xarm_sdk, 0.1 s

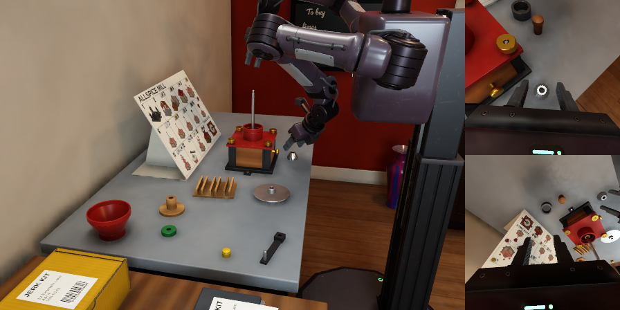R 479 -296 302, 24 20 -95, -79 60 -7, 40. L 303 -122 52, 44 -46 -77, -72 -69 0, 52. Base. Camera 252 1127 553, 19 -90 -40, -98 -21 -1
right.set_servo_cartesian([479.0, -296.4, 301.7, -175.7, 17.7, -125.9])
right.set_gripper_position(310)
left.set_servo_cartesian([303.1, -122.4, 51.9, -179.8, -39.9, -46.6])
left.set_gripper_position(399)
base.move(0.0, 0.0, 0.0)

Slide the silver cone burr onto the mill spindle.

right.set_servo_cartesian([479.0, -296.7, 301.6, -175.7, 17.6, -125.9])
left.set_servo_cartesian([303.5, -121.9, 29.1, -180.1, -40.5, -46.4])
